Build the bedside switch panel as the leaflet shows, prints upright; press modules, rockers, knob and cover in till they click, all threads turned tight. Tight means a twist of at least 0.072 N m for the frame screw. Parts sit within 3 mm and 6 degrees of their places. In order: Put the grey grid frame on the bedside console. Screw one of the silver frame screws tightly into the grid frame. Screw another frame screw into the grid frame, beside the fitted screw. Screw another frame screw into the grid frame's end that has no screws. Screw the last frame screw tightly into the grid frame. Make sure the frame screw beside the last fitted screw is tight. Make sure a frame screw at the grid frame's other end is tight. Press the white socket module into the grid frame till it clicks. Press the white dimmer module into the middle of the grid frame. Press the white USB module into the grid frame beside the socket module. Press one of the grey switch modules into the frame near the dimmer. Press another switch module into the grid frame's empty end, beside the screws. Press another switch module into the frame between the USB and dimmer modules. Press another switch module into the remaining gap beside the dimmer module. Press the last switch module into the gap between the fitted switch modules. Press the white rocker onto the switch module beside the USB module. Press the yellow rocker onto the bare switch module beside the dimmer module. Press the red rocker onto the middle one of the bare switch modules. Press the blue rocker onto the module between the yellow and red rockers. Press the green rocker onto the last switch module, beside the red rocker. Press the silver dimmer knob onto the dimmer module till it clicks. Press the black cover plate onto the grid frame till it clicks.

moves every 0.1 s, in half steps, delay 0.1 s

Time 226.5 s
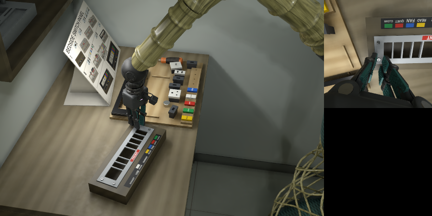C541 R474755526500600500440500420016e548603511

R498500493500394500500
R501498493499394502500
R502498491499394502500
R505498491500394500500
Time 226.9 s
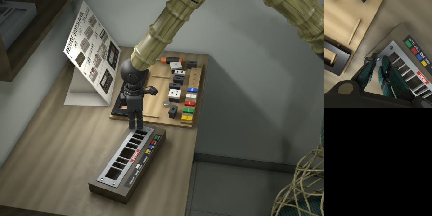C541 R474755524500600500528500404016e547601531

R506500492502392501500
R507500495502394501500e496504563
R508500496500394500500e495508568
R508500496500394500500
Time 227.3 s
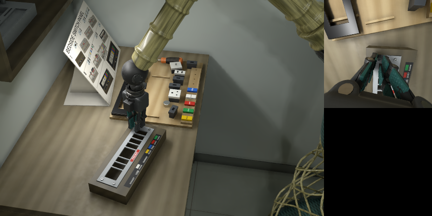C541 R475755522500600500589500455016e546602545

R508500499500392500500
R509498502500394500500
R509498502500396500500
R509500502500394500500
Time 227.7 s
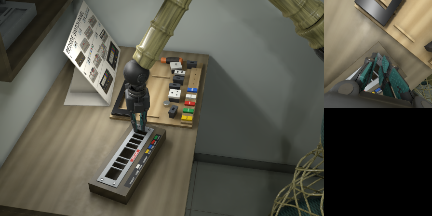C541 R477755522500600500597500525016e545604558

R508502503500392500500
R505502507500392500500
R504504508500392500500
R502506507500406500500
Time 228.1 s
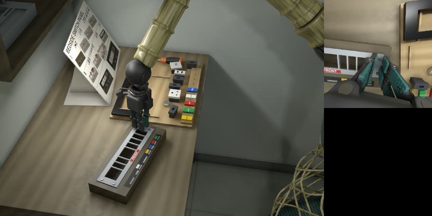C541 R478755523500600500547500588016e545611575

R502506504500428500500
R502504501500454500500
R500500500500482500500
R502498501500496500500
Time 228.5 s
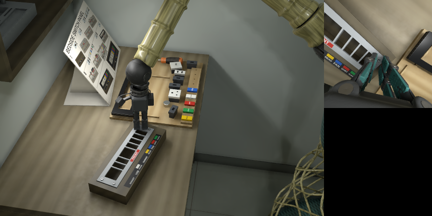C541 R478756524500600500492500600016e544618585

hold
hold
R501492498
R502484497
